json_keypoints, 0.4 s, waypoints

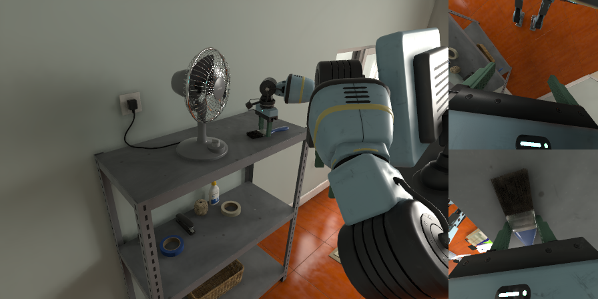R 407 -643 516, 0 0 -100, 51 -86 0, 50. L 324 -11 684, -9 0 -100, 0 100 0, 110. Camera 512 494 995, 6 -89 -45, -100 -8 1
{"right": {"points": [406.9, -642.5, 636.3, 389.0, -612.5, 516.2, 424.9, -672.9, 516.4]}, "left": {"points": [334.4, -11.4, 803.3, 323.6, 53.6, 683.8, 323.6, -76.4, 683.8]}}

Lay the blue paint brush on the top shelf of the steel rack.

{"right": {"points": [405.6, -641.3, 658.6, 391.0, -615.9, 538.4, 422.3, -667.8, 538.9]}, "left": {"points": [334.6, -10.5, 803.2, 323.8, 54.5, 683.6, 323.9, -75.5, 683.7]}}
